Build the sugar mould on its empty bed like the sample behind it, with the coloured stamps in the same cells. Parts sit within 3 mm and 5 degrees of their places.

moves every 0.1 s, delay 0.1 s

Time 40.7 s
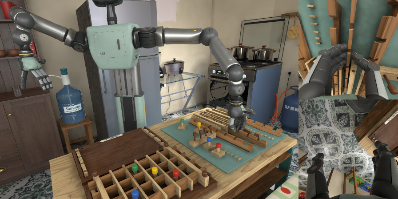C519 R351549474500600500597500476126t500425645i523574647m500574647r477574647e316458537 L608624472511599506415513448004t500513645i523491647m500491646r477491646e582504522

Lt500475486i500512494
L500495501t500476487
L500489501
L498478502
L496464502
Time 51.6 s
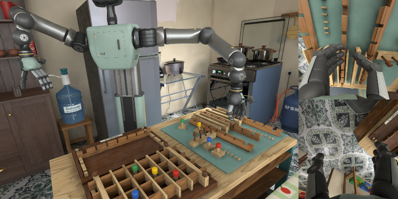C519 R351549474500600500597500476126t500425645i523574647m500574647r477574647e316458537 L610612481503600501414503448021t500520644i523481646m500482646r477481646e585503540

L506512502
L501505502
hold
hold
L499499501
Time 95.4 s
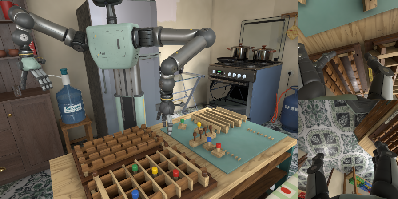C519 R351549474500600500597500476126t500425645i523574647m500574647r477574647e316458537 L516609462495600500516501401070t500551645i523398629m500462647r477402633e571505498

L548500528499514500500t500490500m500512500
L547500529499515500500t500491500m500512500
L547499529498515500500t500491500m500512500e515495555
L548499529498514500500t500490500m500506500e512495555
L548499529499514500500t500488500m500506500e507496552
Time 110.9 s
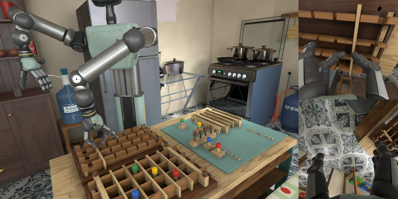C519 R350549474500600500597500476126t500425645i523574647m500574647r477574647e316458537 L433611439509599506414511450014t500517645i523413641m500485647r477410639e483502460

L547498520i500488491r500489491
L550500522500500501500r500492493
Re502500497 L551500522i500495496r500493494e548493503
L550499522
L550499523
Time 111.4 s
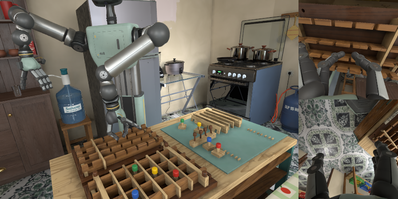C519 R351549474500600500597500476126t500425645i523574647m500574647r477574647e316458537 L458610449508600506414510449016t500517645i523398630m500484647r477401633e509498459

L550500522499500500500r500497497
L549500522e549503516
L550500523r500498498e552509521
L550500523r500497497e549505524
L551499522
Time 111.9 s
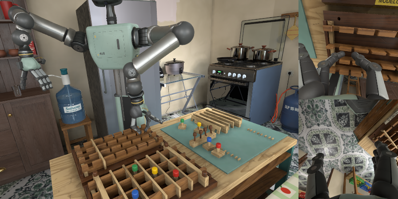C519 R351549474500600500597500476126t500425645i523574647m500574647r477574647e316458537 L485611461508600504414509449016t500517645i523397629m500484647r477400632e537498468

L550499522e549505534
L550500523e549511540
L550500523500500500500e544508544
L551499523e541503548
L548499523
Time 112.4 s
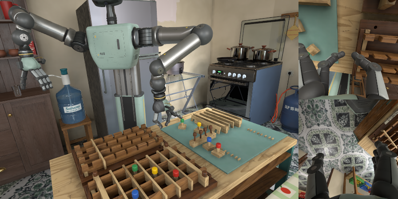C519 R351549474500600500597500476126t500425645i523574647m500574647r477574647e316458537 L512610473507600504414508449016t500517645i523397629m500484647r477400631e564501489

L548499523
L550499523500499500500
L549499523
L548500523500500500500
L549500523e513499557
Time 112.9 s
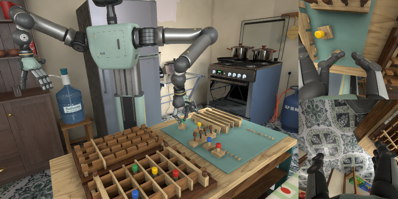C519 R351549474500600500597500476126t500425645i523574647m500574647r477574647e316458537 L539610484507600504415508448016t500517645i523397629m500484647r477400631e582503521

L550499523499500500500e507496555
L549499523e503495551
L549499523e500499548
L549498522
L548499522500500500500
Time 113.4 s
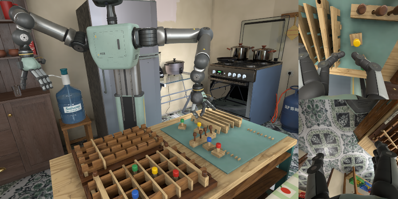C519 R351549474500600500597500476126t500425645i523574647m500574647r477574647e316458537 L566611496506600502415507449016t500517645i523397629m500484647r477400631e585502552

L548499523
L548499523e495497528
L548499523499500500500
L548499524
L549499524500500500500e498496512
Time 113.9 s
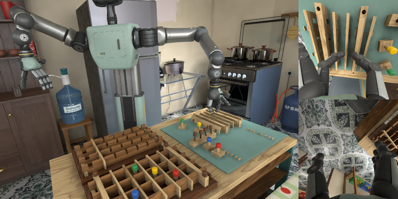C519 R351549474500600500597500476126t500425645i523574647m500574647r477574647e316458536 L593611508506600502414506449016t500517645i523397629m500484647r477400631e582500568

L547500523e498500506
L547501522500499501500e501496501
L540506520e503489490
L532512516500500499500e504489483
L519514509e504493483
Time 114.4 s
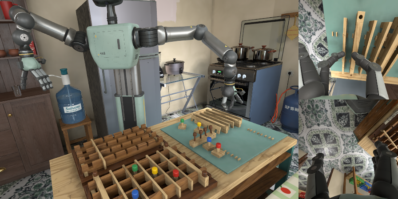C519 R351549474500600500597500476126t500425645i523574647m500574647r477574647e316458536 L618613519504600502415505448016t500517645i523397629m500484647r477400631e582497569

L508512505e503497486
L502507502e502498491
hold
L499500501
hold
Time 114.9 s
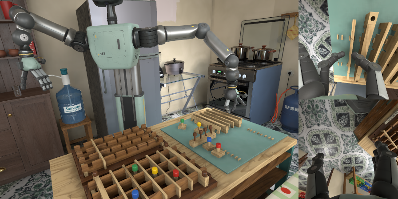C519 R351549474500600500597500476126t500425645i523574647m500574647r477574647e316458536 L621618521505600502415505448016t500517645i523397629m500484647r477400631e583495563

hold
hold
hold
L497499500
hold
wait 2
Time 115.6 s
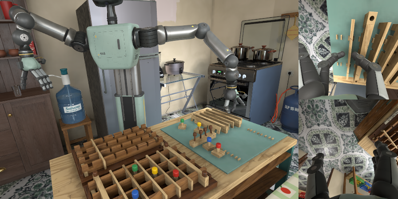C519 R351549474500600500597500476126t500425645i523574647m500574647r477574647e316458536 L621618520505600502415506448016t500517645i523397629m500484647r477400631e583495563

L497501504
L494504507e500497499
L493506510499500501500e500494498
L493507512e500491496
L494508511500500500500e500493496
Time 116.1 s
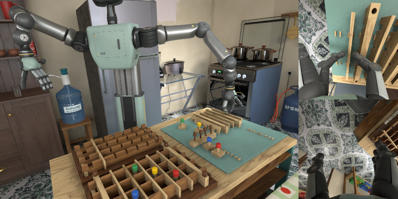C519 R351549474500600500597500476126t500425645i523574647m500574647r477574647e316458536 L619620523504600501415504448016t500517645i523397629m500484647r477400631e583494563

L494507509e501498494
L496505506e501498494
L499503503e501498494
Le500499498
hold
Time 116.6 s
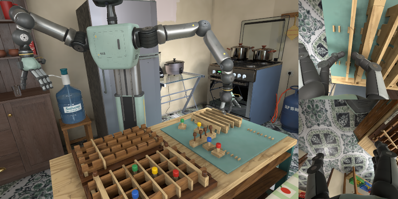C519 R351549474500600500597500476126t500425645i523574647m500574647r477574647e316458536 L617624526504600502415505448016t500517645i523397629m500484647r477400631e584491560

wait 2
L499499501
hold
Lt500497500m500504500r500497498
Lt500495500m500506500
hold
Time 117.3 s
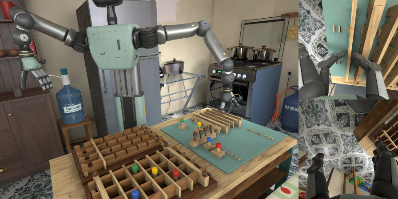C519 R351549474500600500597500476126t500425645i523574647m500574647r477574647e316458537 L617624526504600502415505448015t500517645i523397629m500484647r477400631e584491560

Lt500495500m500506500
Lt500495500m500506500
Lt500499500m500502499
Lt500494497i500501501m500510495r500502502
Lt500489494i500504504m500518490r500506505
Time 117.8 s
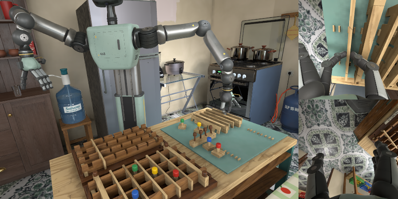C519 R351549474500600500597500476126t500425645i523574647m500574647r477574647e316458537 L617624526504600502415505448005t500513646i523397629m500490648r477398629e584491560

Lt500484492i500508506m500524487
Li500508506r500506505
L499495501i500506505r500506505e500495498
L499488501i500507505r500506505e499487498
L499477501i500507504r500507505e498479496
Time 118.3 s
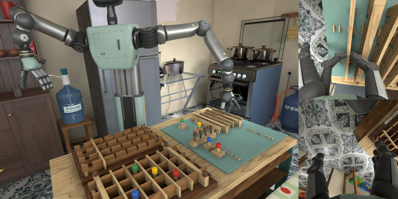C519 R351549474500600500597500476126t500425645i523574647m500574647r477574647e316458536 L617623526504600502415505448002t500511644i523405636m500491646r477404635e584491560

L498464501i500507504e495471502
L491457498i500507504
L480458493i500507504r500503502
L469468487i500507504r500504502
L458480481e495489507
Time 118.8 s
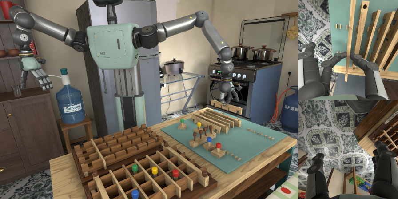C519 R351549474500600500597500476126t500425645i523574647m500574647r477574647e316458536 L613605525505600502415505448002t500511644i523415642m500491646r477411640e580476564

L452492478501500500500i500504502e500500499
L451498477r500504502e503504493
L450500477e504505489
L450500478500500500500r500504502e505508485
L450499478e506510480
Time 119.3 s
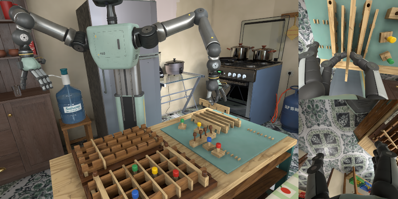C519 R351549474500600500597500476126t500425645i523574647m500574647r477574647e316458536 L588600513505600503415506448002t500511644i523421645m500491646r477417643e580474563

L449499477e507514475
L449499477500500500500i500501500r500503501e508518473
L450499477e506522466
L450500478500501499500e505523460
L449500478e503529456
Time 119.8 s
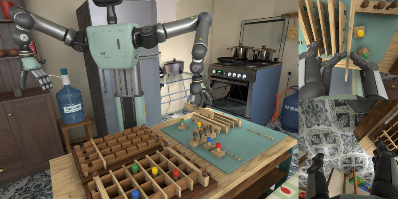C519 R351549474500600500597500476126t500425645i523574647m500574647r477574647e316458536 L561600500506600503415506448002t500511644i523422645m500491646r477421645e584482550

L449499477500500500500
L450499477
L448499477
L449499477
L454499480500500499500
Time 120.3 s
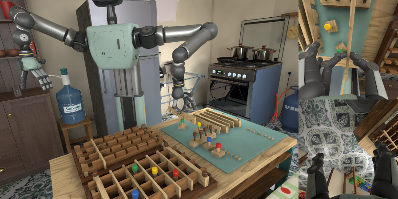C519 R351549474500600500597500476126t500425645i523574647m500574647r477574647e316458537 L533600488506600504414507449002t500511644i523422645m500491646r477422645e583499524

L465500485e481519457
L472500488e482506464
L475498489500500500500e483499468
L468499487e475500461
L458499482e466499453
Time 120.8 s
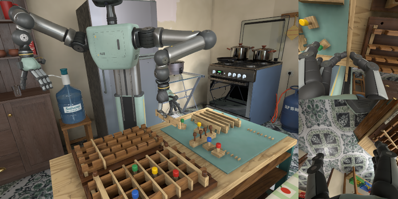C519 R351549474500600500597500476126t500425645i523574647m500574647r477574647e316458537 L514600479507600504414508449002t500511644i523422645m500491646r477422645e573507502

L450499478e457494448
L449499477e451488450
L449499478500500500500e447483454
Re501500498 L449498478e444478459
L450498478500500500500e441475466
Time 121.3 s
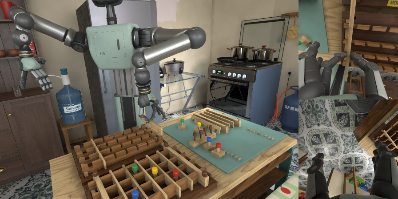C519 R351549473500600500597500476126t500425645i523574647m500574647r477574647e316458537 L489600467508600505414509449002t500511644i523422645m500491646r477422645e550503476

L450499477e442481472
L450499477e443485478
L450499477500501500500e443489483
L452501477e444499488
L453503478500500500500e448504492
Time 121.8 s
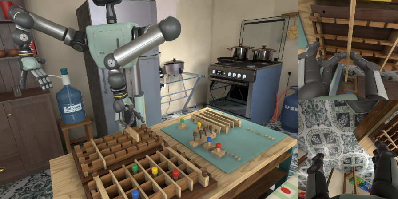C519 R351549474500600500597500476126t500425645i523574647m500574647r477574647e316457537 L461600454509599506414510450002t500511644i523422645m500491646r477422645e518492461

L457506481e453508495
L465512485
L478514491
L491513496
L499508499
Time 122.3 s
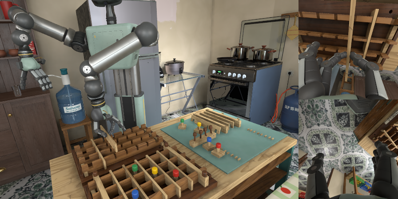C519 R350549474500600500597500476126t500425645i523574647m500574647r477574647e316458537 L441605444509599507414511450002t500511644i523422645m500491646r477422645e496497459

hold
hold
L501499501
hold
hold
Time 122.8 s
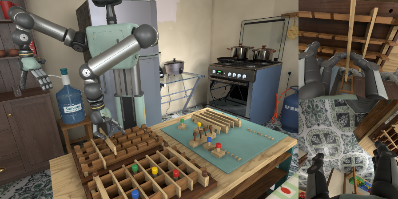C519 R351549474500600500597500476126t500425645i523574647m500574647r477574647e316458537 L440607444509599506414511450002t500511644i523422645m500491646r477422645e495499459

hold
L503499501
hold
hold
hold
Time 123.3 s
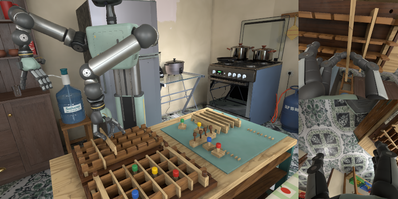C519 R351549474500600500597500476126t500425645i523574647m500574647r477574647e316458537 L440607444509599506414511450002t500511644i523422645m500491646r477422645e495498459

L501500501
L501502502
L502504502
L502505502500500501500
L501505501
L501505501
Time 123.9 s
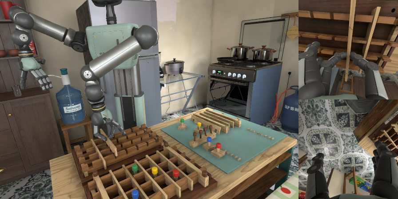C519 R350549474500600500597500476126t500425645i523574647m500574647r477574647e316458537 L441609444508599506414510449002t500511644i523422645m500491646r477422645e496500459

L501505501
L501505501
L501504501
L501504501
L501505501
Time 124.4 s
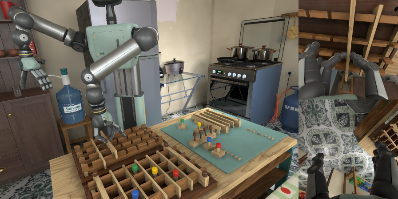C519 R350549474500600500597500476126t500425645i523574647m500574647r477574647e316458537 L440612444508599506414510450002t500511644i523422645m500491646r477422645e495502459

L501505501
L502505501
L501505501
L501505501
L501505501
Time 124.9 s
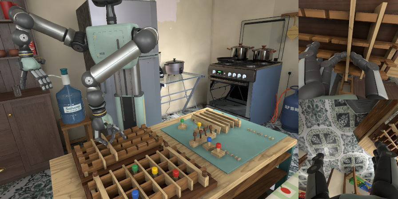C519 R350549474500600500597500476126t500425645i523574647m500574647r477574647e316458537 L440615444508599506414510450002t500511644i523422645m500491646r477422645e494504459

L501505501
L501505501
L501504501
L501504501
L501504501
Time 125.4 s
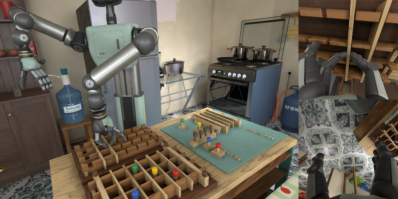C519 R350549474500600500597500476126t500425645i523574647m500574647r477574647e316458537 L441618444508599506414510449002t500511644i523422645m500491646r477422645e494506459

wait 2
L501501501
Lt500487494m500520490
Lt500494497i500501500m500510496
L501500501t500501500i500501500m500501500
L501499501i500501500m500499500
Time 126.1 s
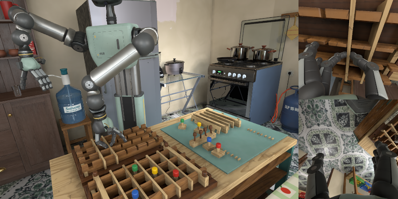C519 R350549474500600500597500476126t500425645i523574647m500574647r477574647e316458537 L441619444509599506414511449002t500511644i523421644m500491646r477421644e493506459

L501498501t500501500i500500501
L501493501m500499500
L502487501t500502500m500499500
L507482502t500506500i500497498m500494499r500496498
L515479506t500509500i500488493m500490499r500487493
